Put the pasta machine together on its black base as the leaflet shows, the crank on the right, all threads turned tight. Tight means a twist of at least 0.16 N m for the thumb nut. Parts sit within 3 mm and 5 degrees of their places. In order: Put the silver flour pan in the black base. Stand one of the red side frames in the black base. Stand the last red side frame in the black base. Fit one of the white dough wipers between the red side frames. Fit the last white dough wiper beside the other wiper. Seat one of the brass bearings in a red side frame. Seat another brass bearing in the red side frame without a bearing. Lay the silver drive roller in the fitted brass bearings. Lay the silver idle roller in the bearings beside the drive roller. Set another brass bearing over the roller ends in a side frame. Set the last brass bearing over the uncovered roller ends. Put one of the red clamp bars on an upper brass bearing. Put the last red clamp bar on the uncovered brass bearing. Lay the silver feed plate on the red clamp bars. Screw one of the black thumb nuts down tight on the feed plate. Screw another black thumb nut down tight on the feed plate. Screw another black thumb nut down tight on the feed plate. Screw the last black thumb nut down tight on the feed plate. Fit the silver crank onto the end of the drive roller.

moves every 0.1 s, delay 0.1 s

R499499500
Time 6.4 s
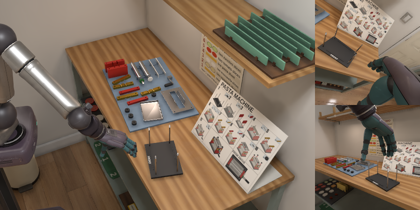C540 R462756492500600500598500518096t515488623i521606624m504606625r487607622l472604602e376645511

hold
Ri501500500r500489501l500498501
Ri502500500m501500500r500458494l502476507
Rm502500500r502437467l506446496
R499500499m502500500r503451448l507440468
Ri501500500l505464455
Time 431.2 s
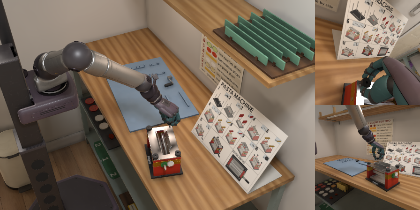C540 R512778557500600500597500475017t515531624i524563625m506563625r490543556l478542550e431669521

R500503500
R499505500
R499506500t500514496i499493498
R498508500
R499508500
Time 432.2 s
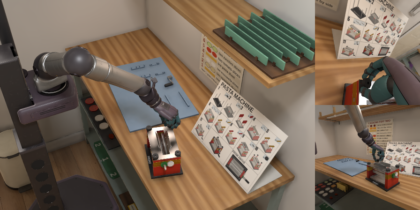C540 R512783557502600500597498475017t515531624i524562625m506563625r490543556l478542550e432672520

R499501500
R499502500
hold
hold
hold
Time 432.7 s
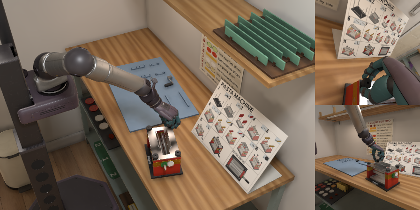C540 R512783557502600500597498475017t515531624i524562625m506562624r490543556l478542550e433673520

R499500499499506500500
R499500499500514500500
R500500500500531500500e519508510
R500500500500548500500t501515495i498494498m500493497
R500500500500560500500
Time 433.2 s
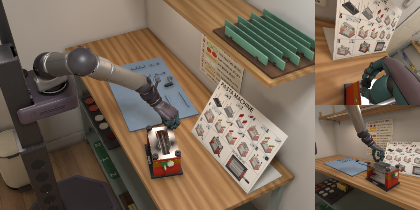C540 R512783557502600500590498456017t515530624i524562625m506562624r490543556l478542550e435673521

R500500500500565500500e541519531
R500500500500566500500
R500499500500567501500
R500499500500567501500t503516495m500494498e534529528
R500499499500567501500
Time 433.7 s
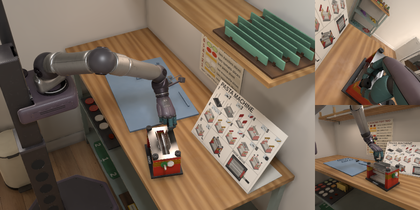C540 R513783557501600500511499401017t513530624i524561625m506562624r490543556l478542550e453683535

R500499499500567501500
R500499499500567500500
R500499499500567500500
R500499499500567500500
R500499498500567500500
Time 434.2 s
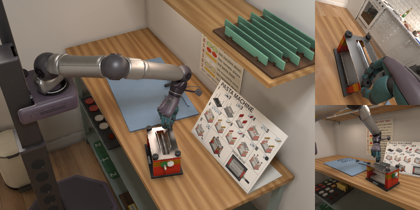C540 R513783557500600499426500433017t513530623i524562625m506563624r490543556l478542550e461695541

R500498498500567500500
R499498498500567500500e499526486
R499498498500567500500
R499498498501568499500
R499498498501568499500t505515496
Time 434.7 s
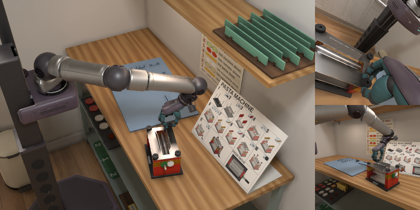C540 R513783557499600499402500520017t513531623i524562625m506563625r490543556l478542550e460704535

R499498498501568499500
R498498498500567500500e462502451
R498498498500567500500e454507446
R498498498501568500500e448505446
R498497499501568499500e444500450
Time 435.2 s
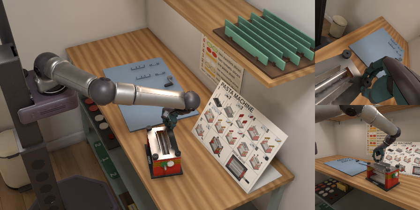C540 R513783557500600499459500591017t515532624i524563625m506564625r490543556l478542550e445706516

R498497499501568499500t503513496i498491498e441493456
R498497500500567499500
R498497500501564499500
R498497500501546499500
R498497499501526499500
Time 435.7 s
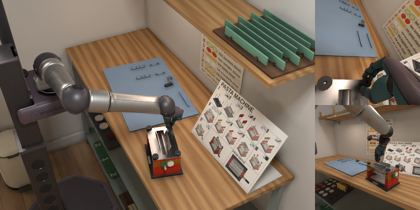C540 R512783557499600500540501591017t516532624i524564626m506564625r490543556l478542550e428701504

hold
hold
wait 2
Rt501507498i499495498m500496499
R499497500500497500500t500499500i500499500m500499500
R499497500500491500500t500498500i500502500m500502500
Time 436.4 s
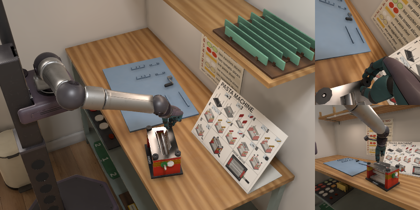C540 R512783557500600500553500585018t516531624i524565626m505565625r490543556l478542550e425696503

R499498500500482500500t500496500i500504500m500504500
R499498500499466500500t500493500i499508499m500507499r500499502l500499501
R499499500499449500500m501507499r501496504l501498505
R500499500499437500500t499495500i500503499m501503500r500499505l500499504
R500499500500432500500i500499500r500499503l500500504
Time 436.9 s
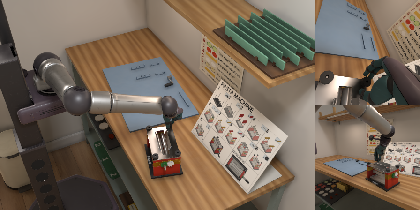C540 R512782556500600499504501600034t516524624i523573625m506573625r490540560l478540554e433705506

R500499501500431500500t499499501m500499501r500501504l501499504
R500498501500431501500
R500498501499430501500r500501503l501499503
R499499501499430501500r500500502
R499499501499430501500
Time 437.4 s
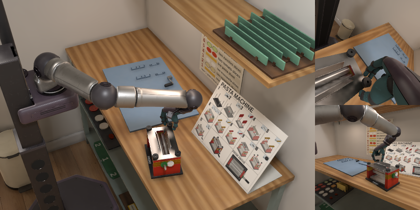C540 R513782556501600500419501559034t515523625i523571625m506572625r490541565l479539559e454710524

R499498502499430501500r500499501e528480545
R500498501498430500500r500499501e521467541
R500498501498430500500e514458537
R499498500498431500500
R498498500499431501500
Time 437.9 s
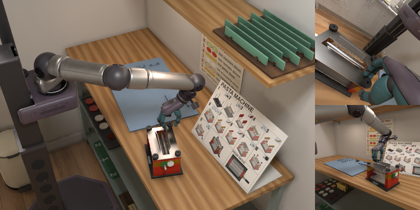C540 R513782557502600500407501464034t515523625i523571625m506572625r490540566l479539559e461699540

R498498501499431501500
R499498501499430501500
R499499502499430500500
R498499501499431500500
R498499501499431500500
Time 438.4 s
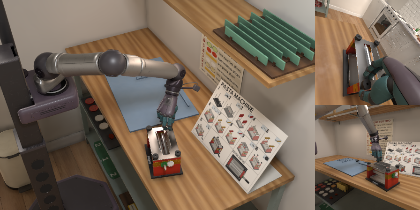C540 R512782557501600500479500402032t515523625i523571625m504569625r490540566l479539559e456685539

R501499499499430500500e469472475
R499501498500430501500
R497499500500430501500
R497498501500431500500e458481466
R497498501500434500500
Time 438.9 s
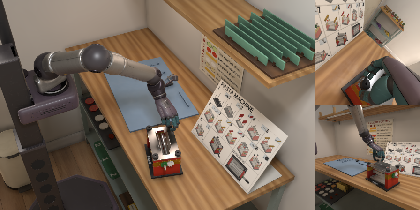C540 R513782557500600499571499429034t515523625i523571625m506572625r490540566l479539559e442674528

R497499501500453500500
R498499500501474499500
R499499500501491499500
hold
hold
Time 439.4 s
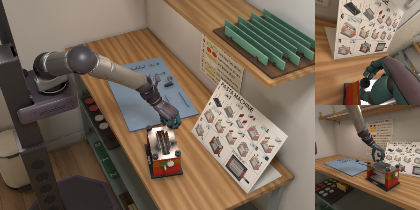C540 R512782557501600500594499465034t515523625i523571625m506572625r490540566l479539559e434672522

hold
R499499500500502500500t500513500i500489500m500488500
R500500501500505500500
R500500501500510500500t500503499i500494500m500495499e506504503
R500500501500518500500t501506497i500500499r500500499
R500500501501534500500t502514495i499498498m500497497r500500497l500500498
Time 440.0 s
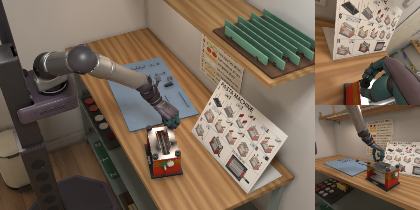C540 R512782557501600500591499458021t514528625i524564626m506564626r490540566l479539559e436672523

R500499501500551500500t503516495i499496498m500495497e532512523
R501499501500563500500t503516496i499495499r500500497l501500497
R501499500500568500500t503516495i499495498m500495498r500500497
R501498500500570500500r500500497l501501498
R501498500499570500500t505516495r500500497l500500498e534528528
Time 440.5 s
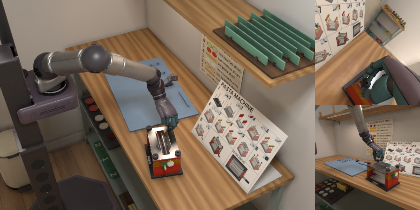C540 R513782557501600501538501408018t513530624i523563624m506564624r490540561l479539556e450679534

R501498499499570500500i500496499r500500497l500500498
R500498499499570500500l500500498
R500498499500570500500
R500499498500570500500t506516496i499494499m499493498r500501498l500501498
R500499498500570500500
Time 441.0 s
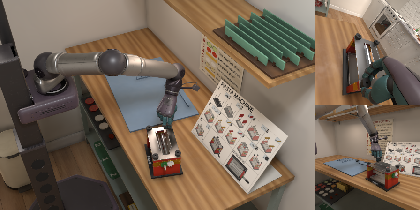C540 R513782558501600500444500417018t513531624i524563625m506564625r491540558l479540553e460691542

R500499498500571500500
R500499498500571500500r499501499l500501499
R499499497501571500500
R499499497501570499500
R498499497501570499500r500502500e481511463
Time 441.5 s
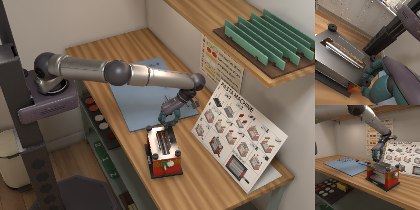C540 R513782557500600499400500493017t514532624i524564625m505564625r490541556l478541551e462700540

R498499498500570499500
R498499498501571500500e463509447
R498499498501571500500e453512441
R498499498501571500500e444515439
R498499499501571499500
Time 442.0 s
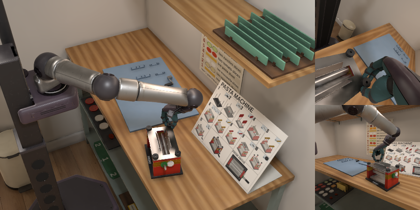C540 R513782557500600499447501585017t514532624i524564625m505564625r490543556l478541551e446705517

R498499500501571499500i498492497
R498499500501571499500
R498499500501567499500
R498498500501548499500
R498498500501527498500
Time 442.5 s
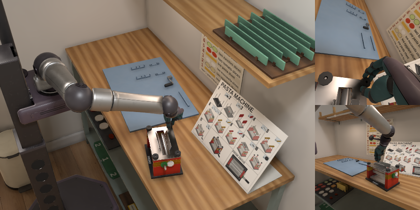C540 R513782557499600499541501591017t516532624i523565625m505564625r490543556l478541551e427695505

hold
hold
Rt502512496i499493498m501495498
R498499501500500500500t501509497i499494498m501496498r500500499
Rt501505499i500497499m500498499e500504499
R498499501500498500500t500501500i500499500m499500500r500500501
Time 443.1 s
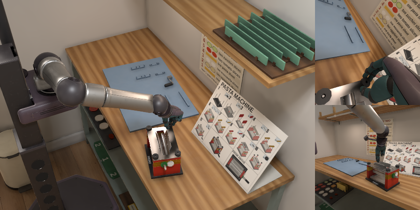C540 R512782557500600500554500584018t516531624i523565625m506564625r490543556l478541551e425693504

R498498500500494500500t500498500i500502500m499502500r500500501
R499499500500487500500t500497500i500504500m500504500
R499499500499474500500t500492500i500507500m500506500r500499502l500499501
R500499500499457500500m501505500r500498504l500498505
R500499500499442500500i500502500r500500504l500499504
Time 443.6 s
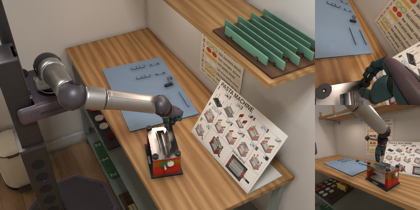C540 R512782556500600500538500593030t515525624i524571625m505570625r490542558l478541552e428700504

R500500500500434500500r500500504
R499500501500430501500r500500503l501500502
R499499501499430501500
R499498501499430501500r500500502l500500502
R500498501499430501500l500500502
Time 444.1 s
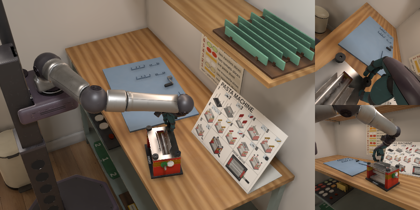C540 R513783556501600499448501585035t515522624i524572625m506572625r490542563l479540557e448709519

R500499501499430501500
R500499502499430501500r500499501l500500502e531489546
R500498502498430501500e524474544
R499498501498430501500r500499501
R499498501498429500500r500499501l501499500e508466526
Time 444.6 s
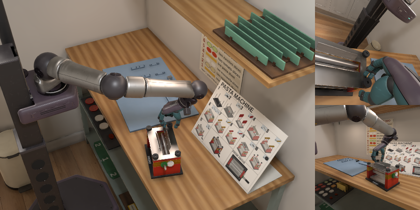C540 R513782557501600500400501503035t515522624i524572625m506572625r490541565l478540559e461704537

R499499501499430500500
R499498501499430500500
R498498501499430501500
R498498501499430501500
R498499501499430501500
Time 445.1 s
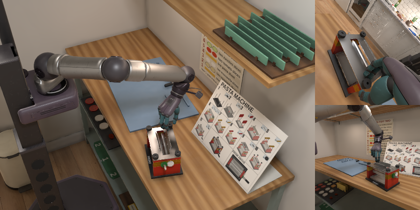C540 R513782557501600500444501417035t515522624i524571625m506572625r490540566l479539559e458690539

R498499501499430500500e476470481
R500499500499430499500
R500500498499430500500
R498500499500430500500m501502501e461476468
R497499501500430500500
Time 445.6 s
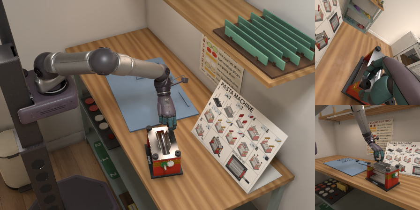C540 R513782557501600499539499408034t515522624i524571625m506571625r490540566l479539559e447678530

R497499501500430500500e455485464
R497499501500442500500
R497499500500464500500
hold
hold
